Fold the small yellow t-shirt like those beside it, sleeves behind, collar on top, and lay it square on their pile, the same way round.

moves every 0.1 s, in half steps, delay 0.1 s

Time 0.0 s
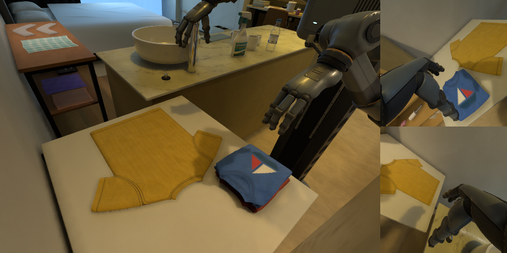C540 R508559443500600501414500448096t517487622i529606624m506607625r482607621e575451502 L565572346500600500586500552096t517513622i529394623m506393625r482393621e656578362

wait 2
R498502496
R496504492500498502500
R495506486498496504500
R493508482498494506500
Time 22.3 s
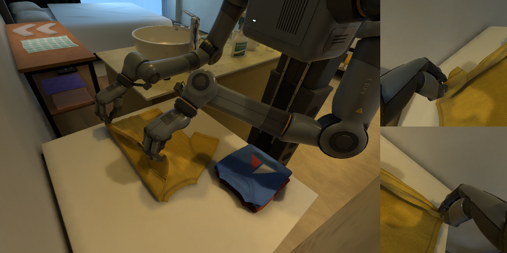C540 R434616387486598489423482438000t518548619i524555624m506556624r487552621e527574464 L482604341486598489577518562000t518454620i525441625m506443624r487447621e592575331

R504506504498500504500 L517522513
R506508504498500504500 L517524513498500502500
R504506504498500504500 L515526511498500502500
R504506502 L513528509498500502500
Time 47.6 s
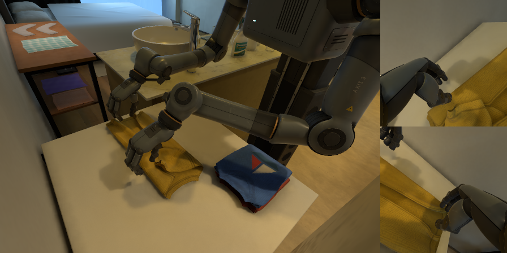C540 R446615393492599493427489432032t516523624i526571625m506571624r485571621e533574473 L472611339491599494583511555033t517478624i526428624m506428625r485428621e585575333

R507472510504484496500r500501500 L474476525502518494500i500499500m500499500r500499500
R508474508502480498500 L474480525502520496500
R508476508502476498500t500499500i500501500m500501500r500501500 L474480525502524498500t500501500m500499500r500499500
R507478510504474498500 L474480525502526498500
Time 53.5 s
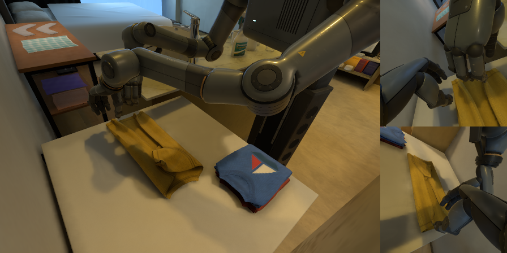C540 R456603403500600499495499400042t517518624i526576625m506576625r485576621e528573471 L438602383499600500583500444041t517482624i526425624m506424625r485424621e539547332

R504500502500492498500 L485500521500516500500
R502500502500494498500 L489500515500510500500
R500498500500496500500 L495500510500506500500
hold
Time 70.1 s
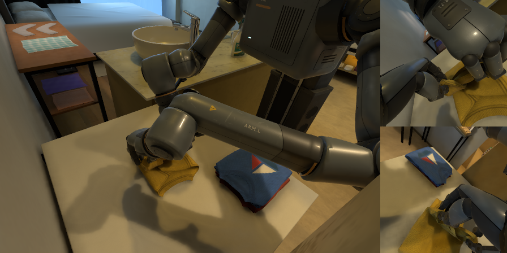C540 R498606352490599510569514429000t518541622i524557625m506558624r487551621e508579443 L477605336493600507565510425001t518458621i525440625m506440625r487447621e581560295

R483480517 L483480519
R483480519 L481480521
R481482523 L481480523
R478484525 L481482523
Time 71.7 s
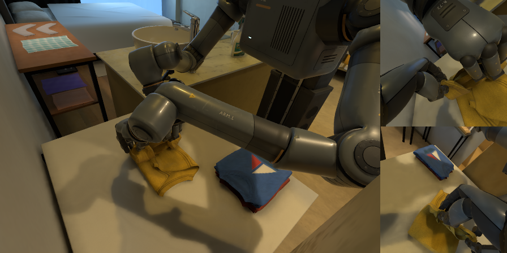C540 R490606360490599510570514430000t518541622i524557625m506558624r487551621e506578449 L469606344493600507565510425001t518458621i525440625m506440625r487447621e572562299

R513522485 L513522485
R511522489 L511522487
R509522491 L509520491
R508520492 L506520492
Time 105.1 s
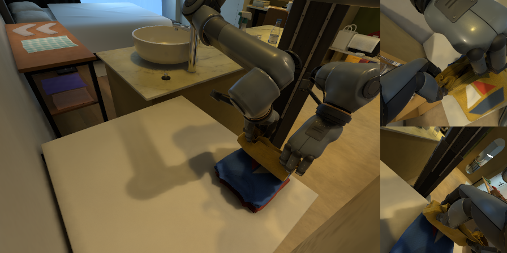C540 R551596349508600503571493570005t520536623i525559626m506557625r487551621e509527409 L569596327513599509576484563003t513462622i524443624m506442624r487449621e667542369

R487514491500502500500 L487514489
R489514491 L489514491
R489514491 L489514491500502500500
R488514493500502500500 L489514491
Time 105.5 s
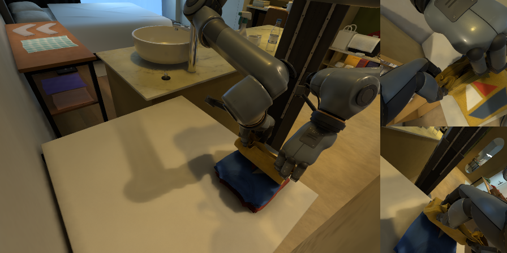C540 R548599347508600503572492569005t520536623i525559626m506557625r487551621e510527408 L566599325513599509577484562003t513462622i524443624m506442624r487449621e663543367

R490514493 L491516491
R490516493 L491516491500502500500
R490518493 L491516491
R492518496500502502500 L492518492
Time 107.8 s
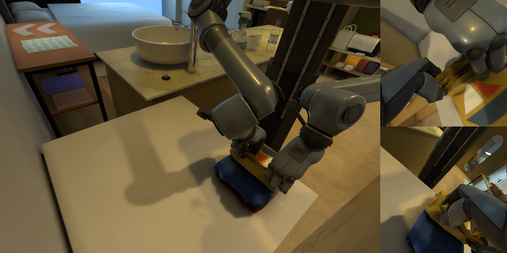C540 R544606345508600503574492567005t520536623i525559626m506557625r487551622e513527404 L561606322513599509579484560003t514462622i524443624m506442624r487449621e658542364

Rt497502499i500498498m500501499r499507500 Lt504500500i500500499m500499499r499493500
Rt497497501i500502499m500503500r499507499 Lt503505501i500496500m500497500r499491500
Rt497496500m500503499r499507499 Lt502506501m500497500
Rt498498500i500501499 Lt501505501i500498500
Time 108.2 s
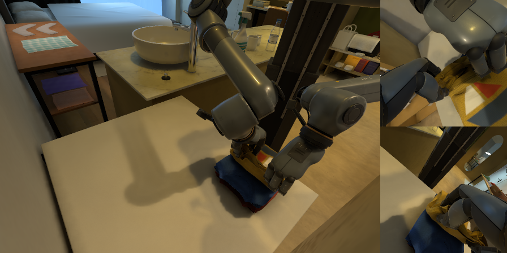C540 R544606345508600503574492567010t518534624i525561625m506560625r486557621e513527404 L561606322513599509579484559008t516464623i525440624m506440624r486442621e658542364

R500500500498502500500t498499499m500502499 L500500500500500502500i500499500r500498500
Rt499500500m500501500 L498500498t501502500
R498500498t500498500i500502500m500502500r500502501 L496500498498502502500t501503500i500498500m500498500r500497500
R496502498t500498500 L494500498i500499500r500498500
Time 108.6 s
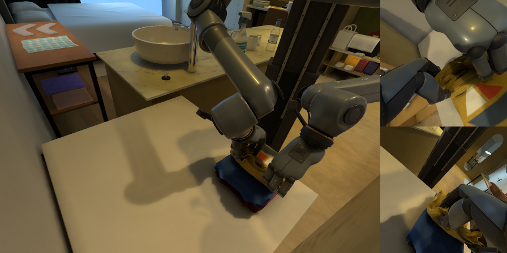C540 R544606345508600502574493567015t516531624i525562624m506563624r486562620e513527404 L561606321512599509580485559015t517470624i525437625m506438625r486438621e658542364

R496500498t500496500i500504500m500503500r500504500 L496500498t500503500i500498500m500497500r500497500
R496500496t501498500i500502500 L496500496t499501500
R496500496t501497500i500503500m500503500r500504500 L496500498t499502500i500497500m500496500r500496500
R496500498t501499500 L496500498500498502500m500497500
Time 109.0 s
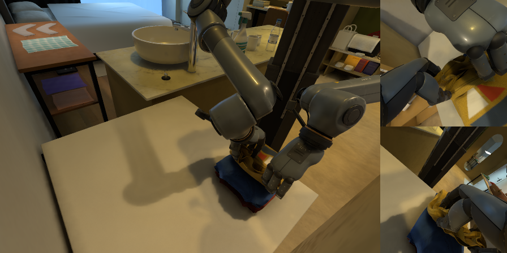C540 R543606344508600502574493566022t516527624i525566624m506566624r486566621e513527403 L560606321512599508580486558021t517473624i525435625m506435625r486435621e657542364

R496500498500498502500t500497500i500503500m500503500r500503500 L496500498t500503500i500496500m500496500r500496500
R496500498t500498500 L496500498
R496500498t500497500i500504500m500504500r500504500 L496500498t500504500i500496500m500497500r500497500
R496500498498500500500 L496500498
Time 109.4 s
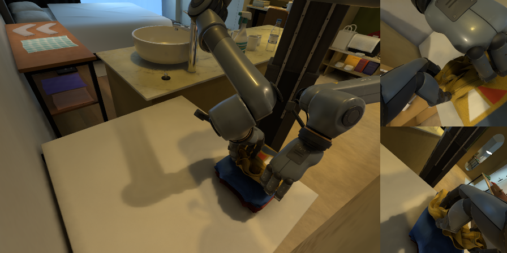C540 R542607343507600502574493567028t517525624i526569624m506569624r485569621e514527403 L559606320511599508580486559028t517475624i526431625m506431625r485431621e656542364

R496500496t500496500i500504500m500504500r500504500 L496498498t500504500i500497500m500496500r500496500
L496498498i500498500m500497500r500497500
R496500498t500496500i500503500m500503500r500504500 L496500496t500503500i500497500m500496500r500496500
R496500498 L496500496t500503500i500497500
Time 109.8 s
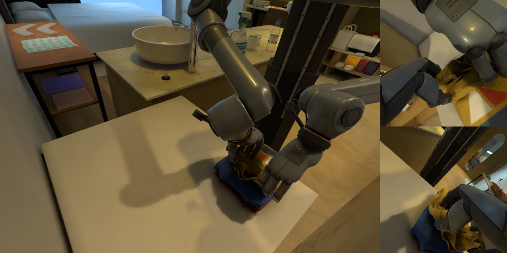C540 R542607343507600501574494567036t517521624i526573624m506573624r485573621e513526402 L559606320511599508580486559035t517479624i526428625m506427625r485427621e655542363

R496500498 L496500498t500502500
Rm500501500
R500500500
L502500500498500502500
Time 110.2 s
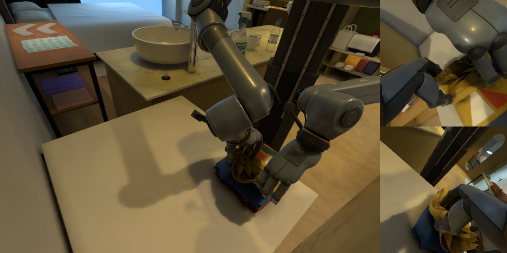C540 R541607342507600501574494567039t517519624i526575624m506575624r485575621e514526402 L558606319511599508580486559040t517481624i526425625m506425625r485425621e655542363

hold
L502500500500500500500
L500500500
hold
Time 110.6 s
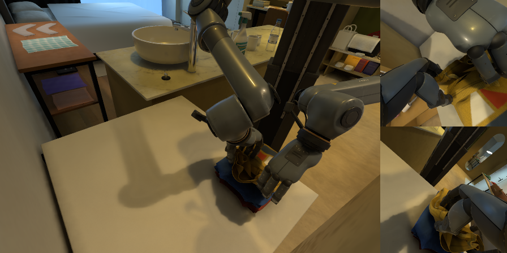C540 R541607342507600501574494567039t517519624i526575624m506575624r485575621e514526402 L558606319510599507580487559040t517481624i526425625m506425625r485425621e655542363

R500500498
R498500496500498502500 L498500500500498500500
R494500496500496502500 L496500498500496498500
R492500494 L494500496
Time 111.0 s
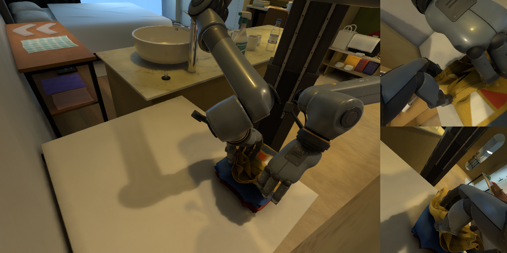C540 R541607342507600501574494568039t517519624i526575624m506575624r485575621e514526402 L558606319511599507579487559040t517481624i526425625m506425625r485425621e655542363

R489500491500500502500 L490500493500498500500
R489500491500500502500 L486500493500500502500
R489500491 L487500491
R489500491 L489500491498500502500
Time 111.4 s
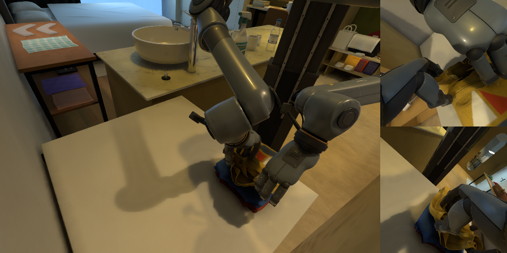C540 R539607340506600501573495568039t517519624i526575624m506575624r485575621e514525400 L556607318511599507578487561040t517481624i526425625m506425625r485425621e652542363

R489500491498500502500 L489500491
R489502491 L489502491
R489502491 L489500491500500502500
R489500491500500502500 L489500491
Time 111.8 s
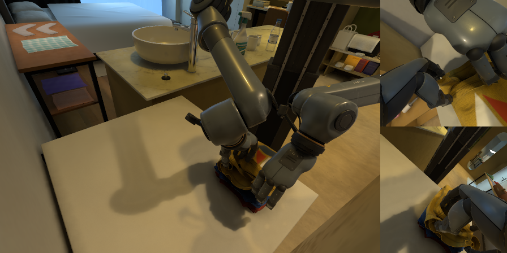C540 R536607338505600500573496569039t517519624i526575624m506575624r485575621e515524397 L553607316510599507579488561040t517481624i526425625m506425625r485425621e649541361

R489500491 L489500491
R489500491 L489500491498500502500
R490500493498500502500 L491502491
R492500496 L492500494
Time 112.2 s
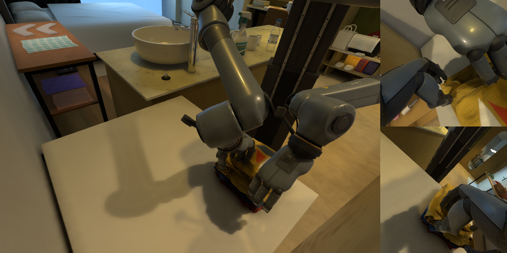C540 R534607336504600500573497569039t517519624i526575624m506575624r485575621e516523395 L551607314509599506579489561040t517481624i526425625m506425625r485425621e647541360

R494500498
L498500500
hold
hold
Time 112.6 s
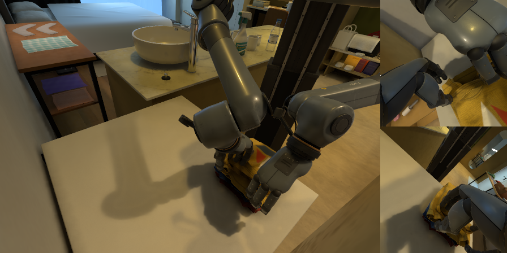C540 R532607335503600499573498569039t517519624i526575624m506575624r485575621e516522395 L550607313509599506579490561040t517481624i526425625m506425625r485425621e646541360

hold
R500500500
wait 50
R498500498 L498500498500500502500
R496502496500498500500 L496500498498498502500
R492502494 L494500496498498502500
R490500493498500502500 L490500493498500504500
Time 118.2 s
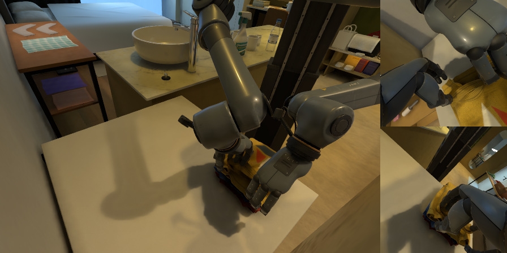C540 R532607335503600499572498569039t517519624i526575624m506575624r485575621e516522394 L549607313508600505579491561040t517481624i526425625m506425625r485425621e646541360

R489500491498500504500 L489500489498500504500
R487500491498500504500 L487500489498500504500
R489500489496500504500 L487500489498500504500e495494486
R487500489496500504500 L487500489498500504500e497490482
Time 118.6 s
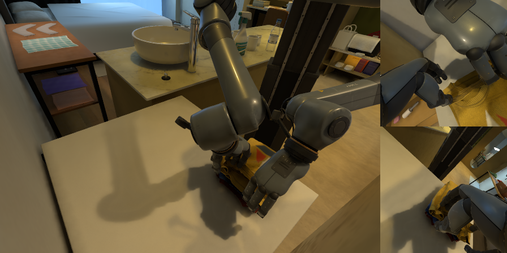C540 R529607333502600498572500569039t517519624i526575624m506575624r485575621e517521392 L547607311505600504579493561040t517481624i526425625m506425625r485425621e644540360

R487500489498500504500 L489500489498500504500e495490484
R487500489498500504500 L487500489498500504500e495492486
R487502491498500504500 L487500489498500504500e493494490
R487502491498500504500 L487500491496500504500
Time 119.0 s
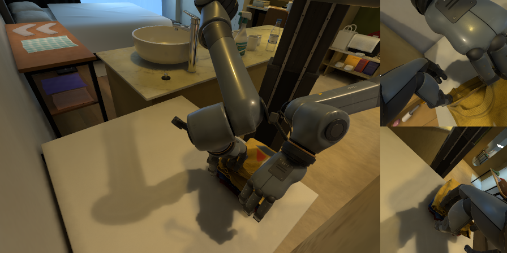C540 R526607331499600496572504569039t517519624i526575624m506575624r485575621e517520391 L544607308503600502579497562040t517481624i526425625m506425625r485425621e643538356

R489500489498500504500 L487500491496500504500
R489500489496500504500 L489500491498500504500
R489500491 L489500489498500504500
R489500491498500504500 L491500491498500504500
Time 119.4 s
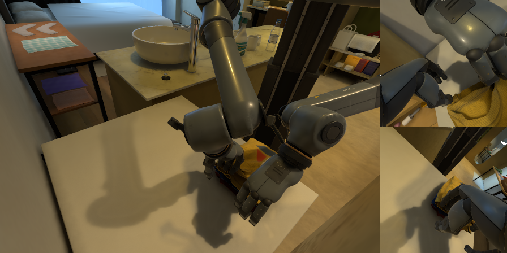C540 R523608328496600493572508569039t517519624i526575624m506575624r485575621e518519389 L541607306500600500579501561040t517481624i526425625m506425625r485425621e640538355

R492500494 L492500494
R494500496 L494500496
hold
hold
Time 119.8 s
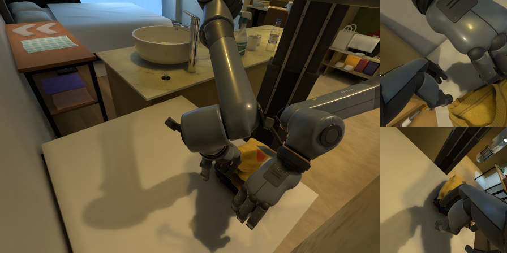C540 R522608327494600493572509569039t517519624i526575624m506575624r485575621e519518388 L539608305498600499579502561040t517481624i526425625m506425625r485425621e639537355

hold
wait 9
R500494500 L500494500
R500488502500500502500 L502488500
R500482502 L502480500
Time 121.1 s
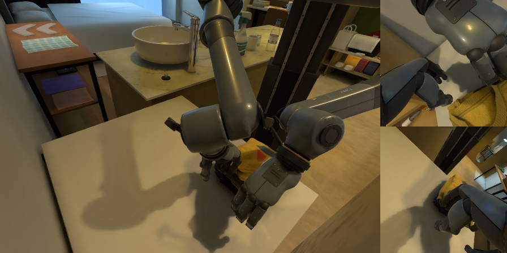C540 R522607327494600493572509569039t517519624i526575624m506575624r485575621e518518389 L539607305498600499579502561040t517481624i526425625m506425625r485425621e639537355

R502476502500500500500 L502476502
R504474504500500498500 L502474504500500498500
R506474506 L506474504
R508476506502500496500 L508476506502500498500
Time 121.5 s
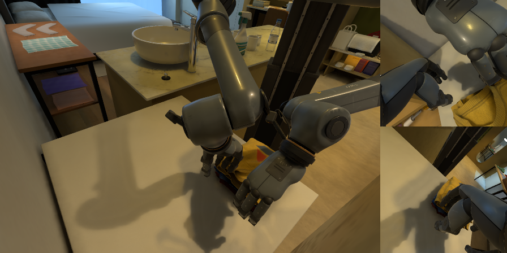C540 R522603327494600493572509569039t517519624i526575624m506575624r485575621e515518391 L539602305499600499579502562040t517481624i526425625m506425625r485425621e641537354

R509478509 L511478509502500498500
R515480513502500498500 L515482513502500496500
R519484517502500496500 L519484515502500496500
R523488517502500496500 L521486517502500496500
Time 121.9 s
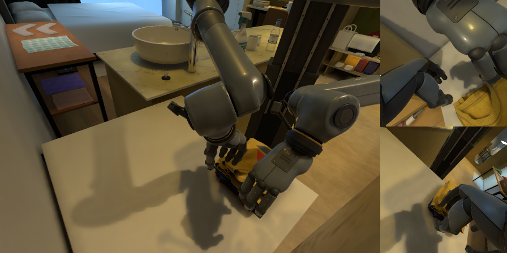C540 R524598329496600494572507569039t517519624i526575624m506575624r485575621e511519395 L542598307500600500579500562040t517481624i526425625m506425625r485425621e644538354

R523490517502500496500 L521490519
R523494517502500496500 L523494517502500496500
R521496517502500496500 L521494517
R519498515 L519496515502500498500
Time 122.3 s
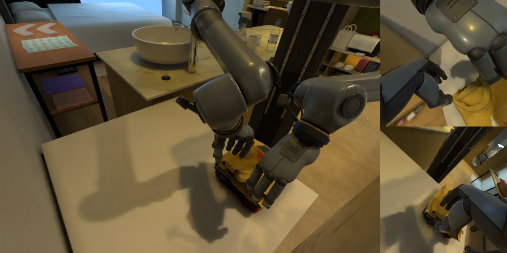C540 R529596333499600495572504569039t517519624i526575624m506575624r485575621e510521399 L547595311503600501579497562040t517481624i526425625m506425625r485425621e649539356

R517498515502500498500 L519500515502500496500
R513498511502500498500 L515500511
R510500507502500498500 L509500509502500498500
R506500502
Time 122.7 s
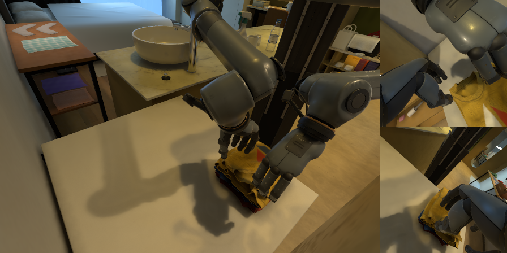C540 R533595336500600497572502569039t517519624i526575624m506575624r485575621e509522401 L551595314505600503579495562040t517481624i526425625m506425625r485425621e653540357

hold
hold
hold
R500504498
R500506496500502500500
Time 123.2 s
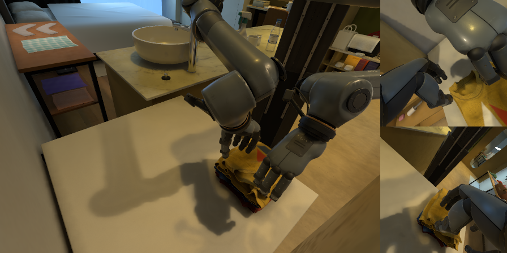C540 R534595336501600497572502569039t517519624i526575624m506575624r485575621e509522401 L551595314505600503579494562040t517481624i526425625m506425625r485425621e653540357

R500510492
R501514490502502500500
R501518488502502502500
R501518486
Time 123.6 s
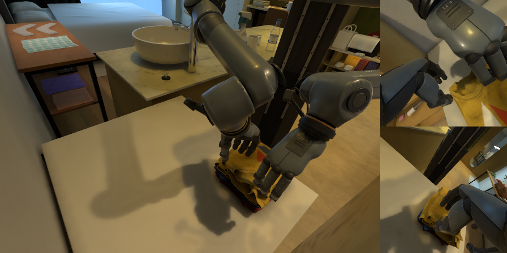C540 R534598335501600498573501568039t517519624i526575624m506575624r485575621e511522399 L551595314505600503579494562040t517481624i526425625m506425625r485425621e653540357

R501520488500504502500
R501522490502504502500
R498522492
R500522496500502500500
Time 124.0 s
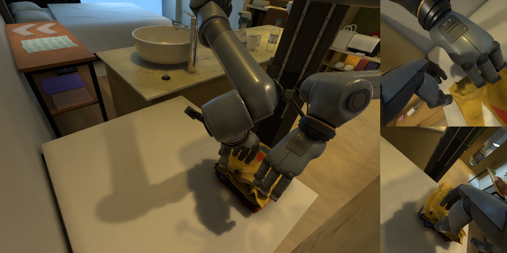C540 R534602333499600499575501567039t517519624i526575624m506575624r485575621e515522395 L551595314505600503579494562040t517481624i526425625m506425625r485425621e653540357

R500524500
R498524500
R498520500
R500516500
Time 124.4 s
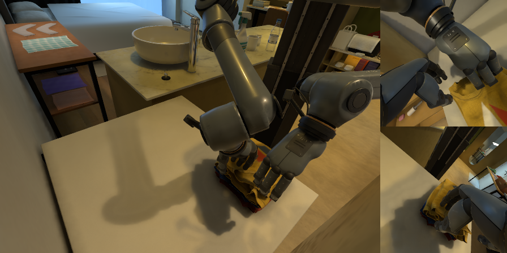C540 R533607332499600499575501566039t517519624i526575624m506575624r485575621e519522392 L551595314505600503579494562040t517481624i526425625m506425625r485425621e653540357

R498512498
R498508498
R496504502
R492502504
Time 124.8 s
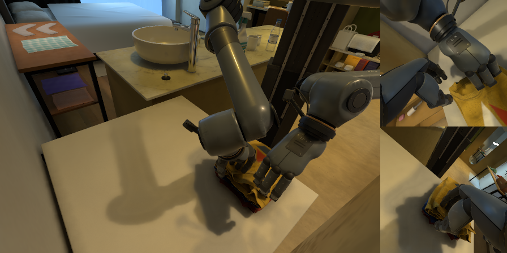C540 R533610332499600499575501566039t517519624i526575624m506575624r485575621e521522391 L551595314505600503579494562040t517481624i526425625m506425625r485425621e653540357

R490502505
R490502505
R492500506
R492500504
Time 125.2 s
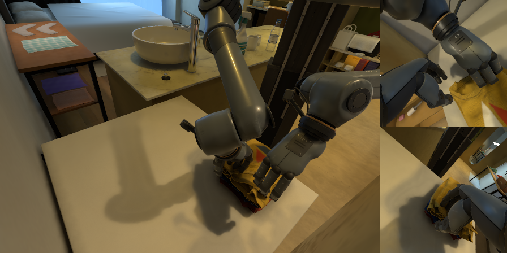C540 R531610333499600499575501566039t517519624i526575624m506575624r485575621e520522391 L551595314505600503579494562040t517481624i526425625m506425625r485425621e653540357

R492500504
R492500506
R494500506
R494500504
